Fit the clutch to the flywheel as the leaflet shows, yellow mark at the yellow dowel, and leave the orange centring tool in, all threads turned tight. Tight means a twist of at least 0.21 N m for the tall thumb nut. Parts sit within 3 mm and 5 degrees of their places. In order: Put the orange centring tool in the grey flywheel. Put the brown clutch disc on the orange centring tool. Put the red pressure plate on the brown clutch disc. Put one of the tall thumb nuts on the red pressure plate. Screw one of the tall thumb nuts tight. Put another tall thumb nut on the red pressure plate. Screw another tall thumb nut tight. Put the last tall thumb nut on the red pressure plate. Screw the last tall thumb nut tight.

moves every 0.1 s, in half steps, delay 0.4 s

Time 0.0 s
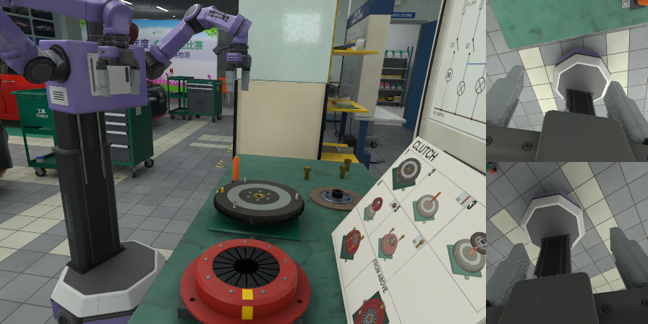C517 R410524481500600500450500413094e334461447 L495523546500600500450500414094e448453614

hold
B501500495
B503500484
B505500467
R499502496 L500500494 B507500451
L499500493 B509499438
R496500496 B511499431
B511499428
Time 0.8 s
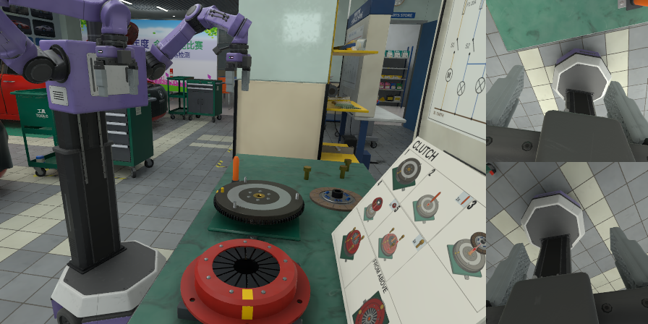C517 R409523479500600499447499415094e332461447 L495523542500600500447500415094e449453613

L499500499 B511499429
B510499433
B509499442
B507500455
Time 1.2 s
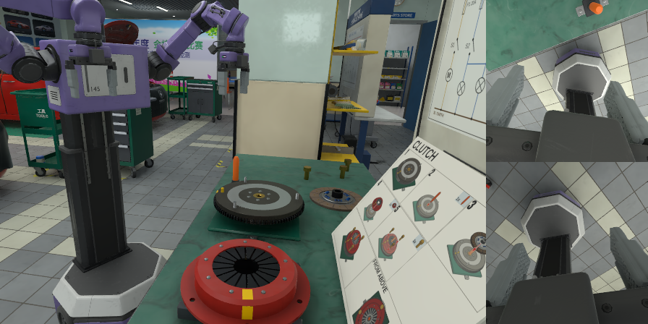C517 R395524467500600500433500426094e315461449 L491523513500600500433500426094e458453593

B505500470
R503500503 L503500506 B502500486
L504500507
hold
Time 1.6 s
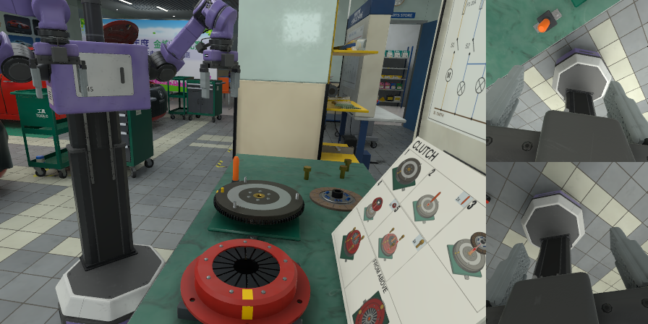C517 R378524458500600500420500440094e296461456 L482523485500600500420500440094e464453569

hold
hold
hold
hold
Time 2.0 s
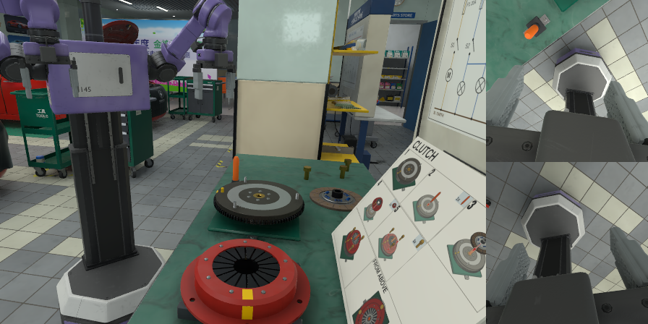C517 R375524456500600500418500443094e291461458 L480523480500600500418500443094e465453562

hold
R501498501
hold
hold
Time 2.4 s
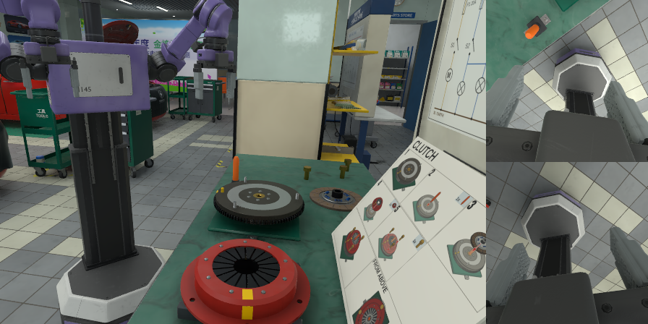C517 R375524456500600500418500443094e292461458 L480523481500600500418500443094e466453562

hold
L513502513
L529506527
L552522547
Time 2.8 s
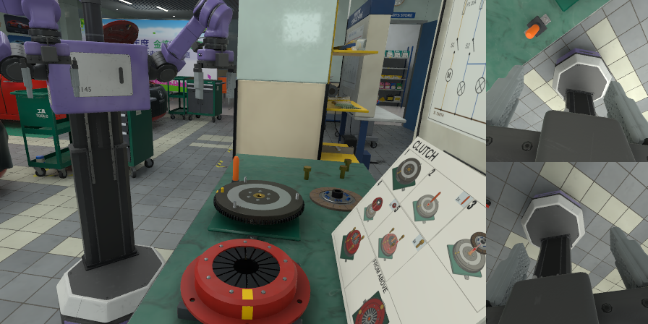C517 R375524457500600500418500443094e292461458 L480523481500600500418500443094e466453562

L566542559
L567570560e541530544
L560592556500500500460e542538537
L546612544500500500460e541544524
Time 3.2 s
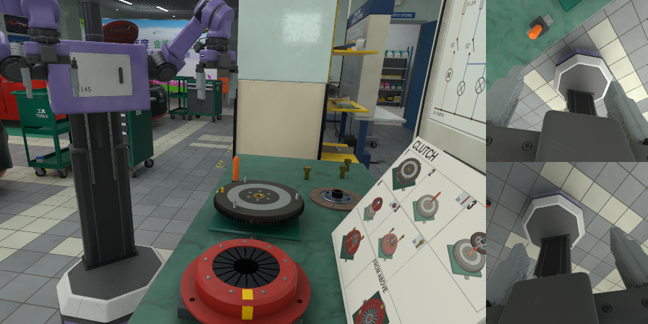C517 R375524456500600500418500443094e292461458 L481523482500600500418500443094e466454563

L535622533500500500470e537546509
L525624523e533546496
L517622517e527544488
L510612510e521540482
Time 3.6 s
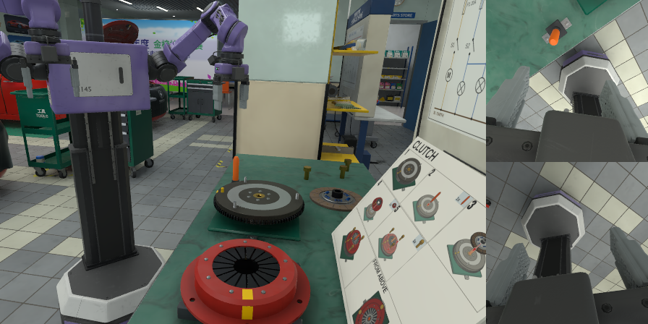C517 R375524457500600500418500443094e292461458 L492534492500600500418500443067e472457570

L506596506e517536480
L503574503e514528483
L501552501e510520487
L500530500
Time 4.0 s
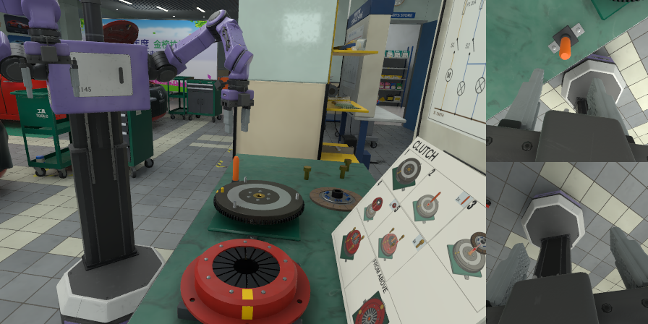C517 R375524457500600500418500443094e292461458 L496553495500600500418500443052e477464570

L499514501
hold
hold
hold
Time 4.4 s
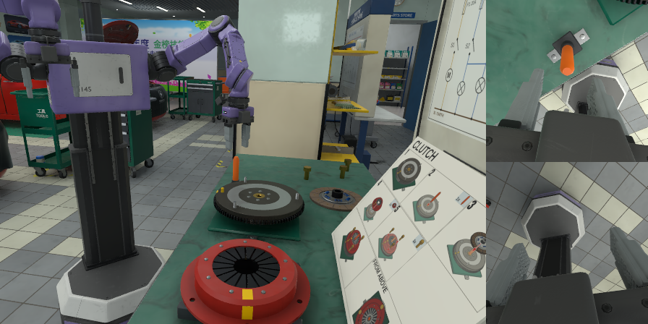C517 R375524456500600500418500443094e292461458 L497565496500600500418500443052e479469568

L500520500
L499540501
L499560501501500499500
L500566500
L500564500
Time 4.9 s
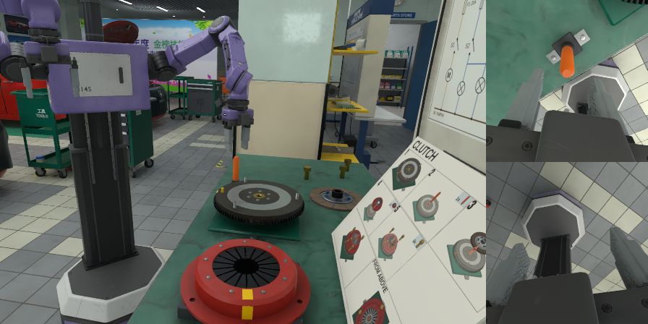C517 R375524457500600500418500443094e292461458 L496566496500600500418500443052e480470567

L500556500e509530483
L500542500
L500532500
hold
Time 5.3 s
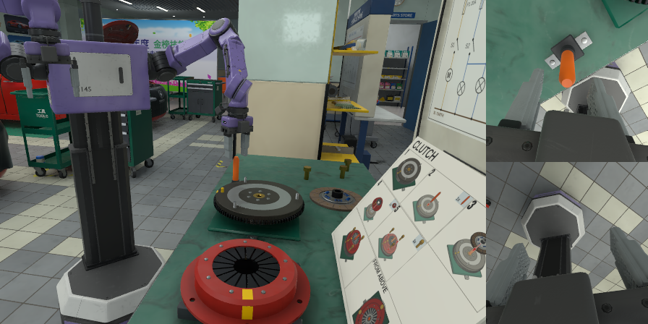C517 R375524457500600500418500443094e292461458 L496573496500600500418500443052e480472564

hold
hold
hold
L499500501500500500460
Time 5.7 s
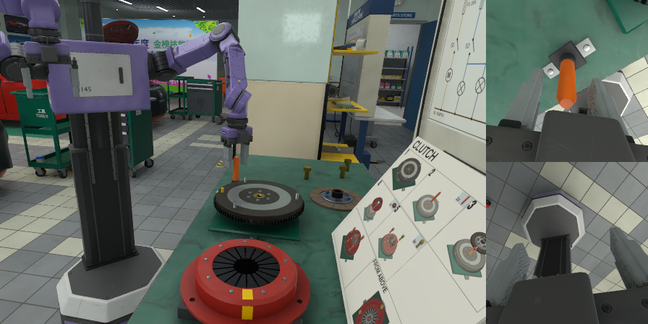C517 R375524457500600500418500443094e292461458 L496581496500600500418501443052e481476562

L499500501500500500460
L500500500500500500466
hold
hold
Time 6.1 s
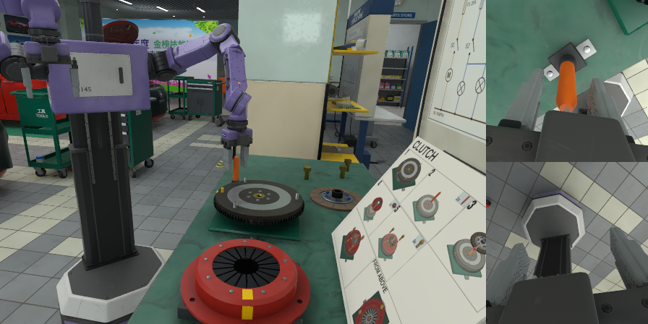C517 R375524456500600500418500443094e292461458 L496582496500600500418501443052e481477562

hold
L500482500
L500460500
L500430500
L499408501
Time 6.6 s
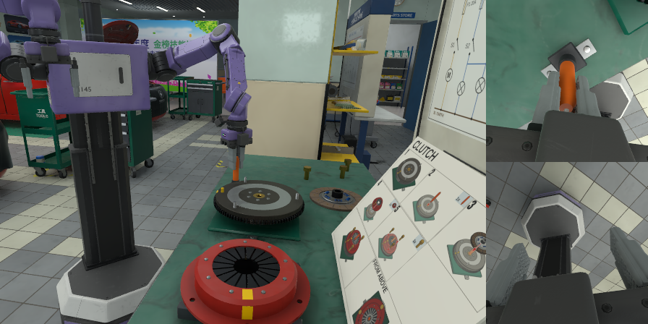C517 R375524457500600500418500443094e292461458 L496582496500600500418501443019e481477561

L499402501e490462535
L497410500500500503500e490468532
L500430500e493478524
L500450500e494482517
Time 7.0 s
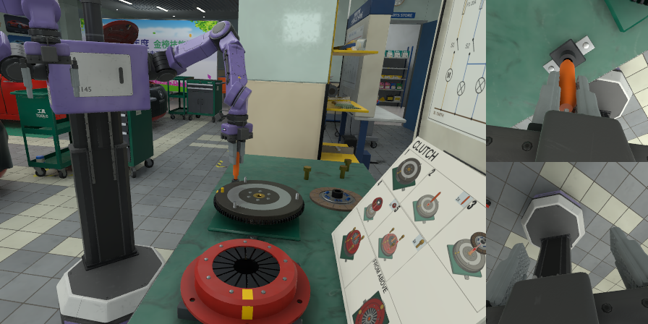C517 R375524456500600500418500443094e292461458 L497576496501600500418500443019e481475563

L500470500
L500484500
hold
hold
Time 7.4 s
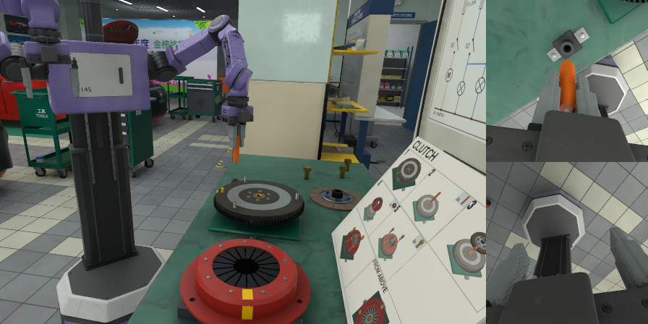C517 R375524457500600500418500443094e292461458 L496562496500600500418500443019e479469568

hold
hold
B503500500
B511500500
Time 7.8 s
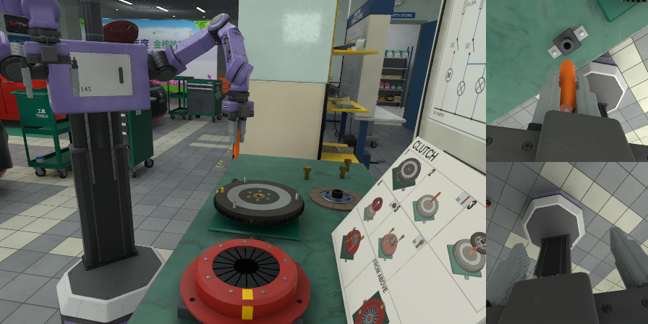C517 R375524457500600500418500443094e292461458 L496560496499600500418499443019e479468569

B523500499
B535500498
B546500498
B555500497
B562500497
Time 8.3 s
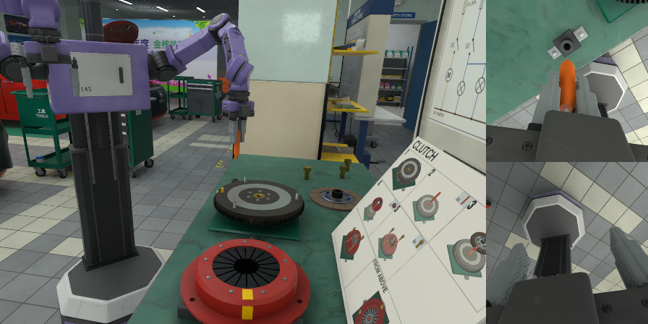C517 R376523456500600499418500443094e293461457 L497559495500600500418499443019e480467568

B566500496
B567500497
B566500497
B563500497
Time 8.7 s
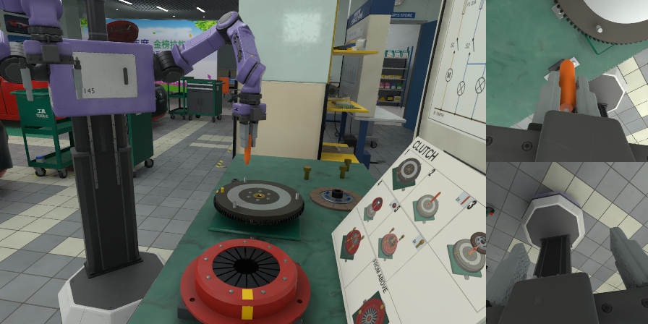C517 R386523441500600499418500443094e302461442 L507560479499600500418499443019e490467553

B558500497
B551500497
B541500498
L497498503499500499500 B530500498
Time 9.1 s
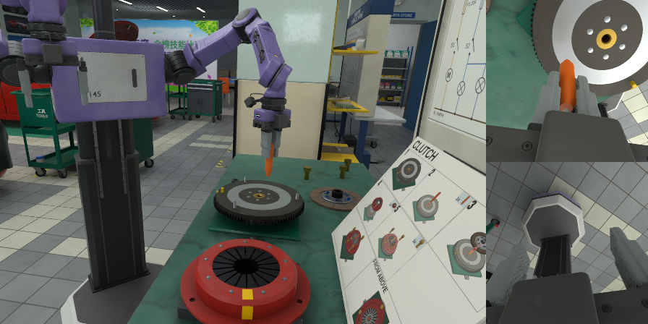C517 R401524417500600500417500444094e317461420 L522560455499600500417500444019e506467529

B517500499
B507500502
B506500514
B512500531
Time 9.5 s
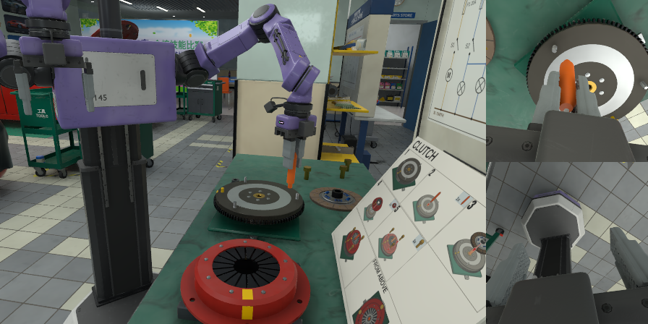C517 R412524398500600500417500444094e329461402 L534560436499600500417499445019e518468510

L504500501 B520501548
R511504494 L510506499 B526501560
B530502567
B531502569
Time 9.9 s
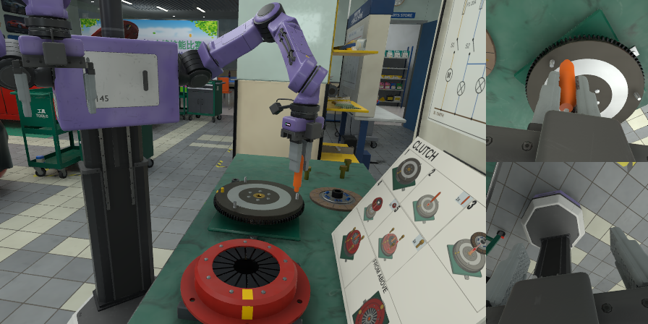C517 R415524395500600500417500444094e332461397 L537560433500600500417500444019e520467506

L499498504 B530502567
B526501558
B521501546
B514500531
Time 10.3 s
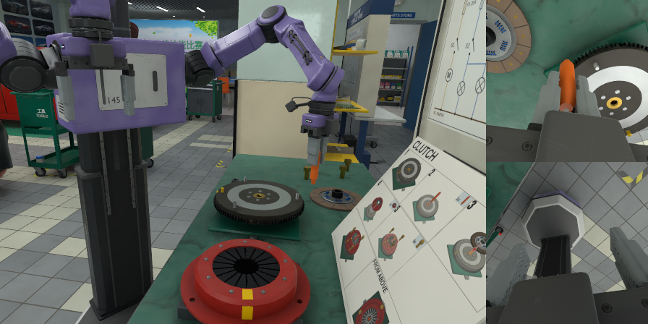C517 R439524391500600500428500431094e356461380 L553560448500600500427500431019e524467519

L496498499 B506500514
R493498499 L494496497
R492498500
hold
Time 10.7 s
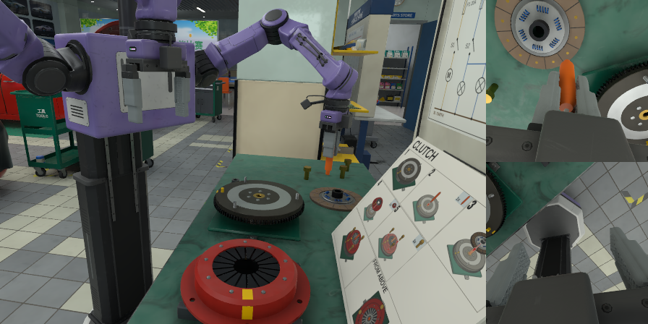C517 R464524392500600500441499420094e384460366 L566560468500600500440499420019e526467532

hold
hold
hold
hold
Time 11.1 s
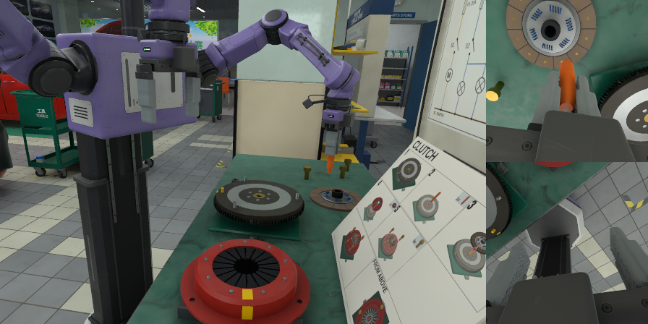C517 R467524392500600500443500418094e388461365 L567560470500600500442500418019e526467533

hold
hold
hold
L480500488
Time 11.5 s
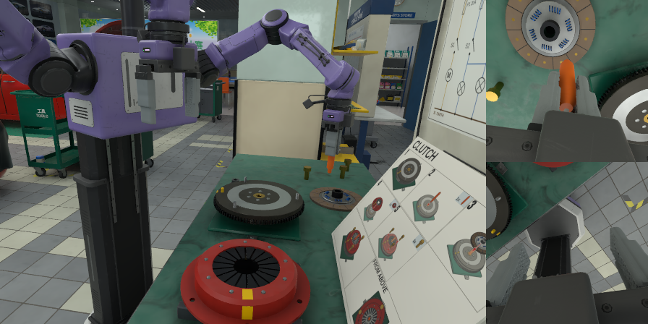C517 R467524392500600500443500418094e388461365 L568560470500600500442500418019e526467533

L456500478
L421498460
L395498447e482468473
L378498438e479464464
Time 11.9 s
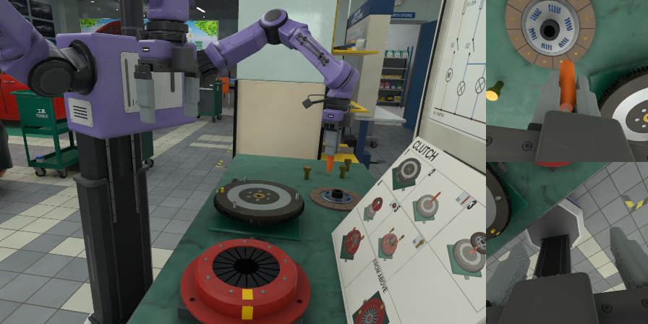C517 R467524392500600500443500418094e388461365 L567560470500600500442500418019e526467533

L369500435e478464455
L365500433e474462447
L364500432e472464437
L364502432501502501500e470468432
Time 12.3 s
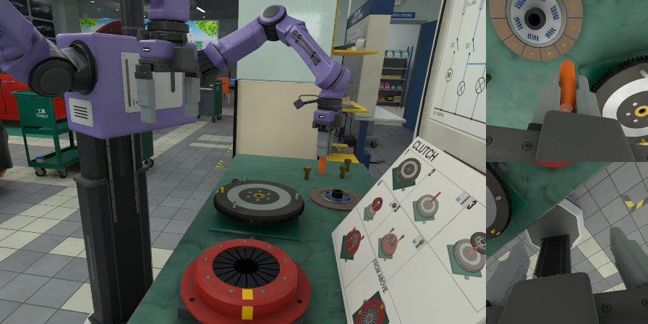C517 R467524392500600500443500418094e388461365 L558560465500600500442500418019e524464530

L366504435
L380516441
L400526452
L431534467
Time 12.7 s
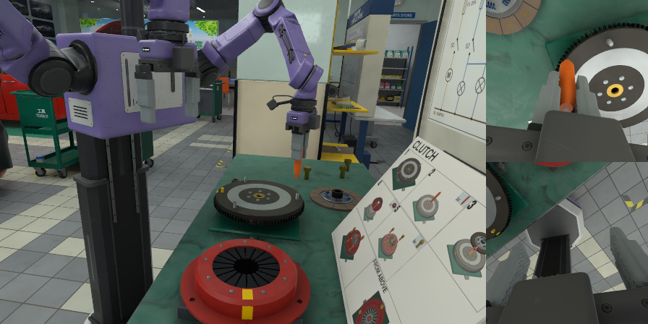C517 R467524392500600500443500418094e388461365 L538560455500600500442500418019e520458522

L458534480
L479524490
L492514497
hold
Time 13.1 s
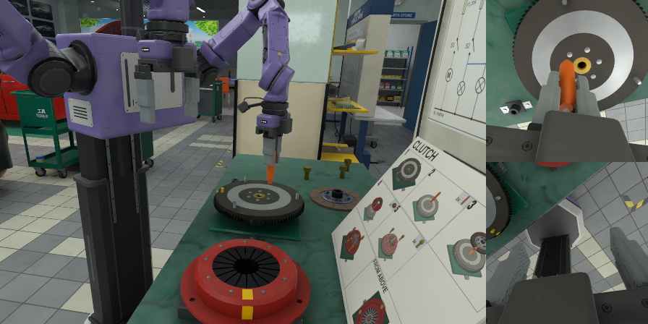C517 R467524392500600500443500418094e388461365 L519561445500600501442501419019e515454510

hold
L500500500
hold
hold
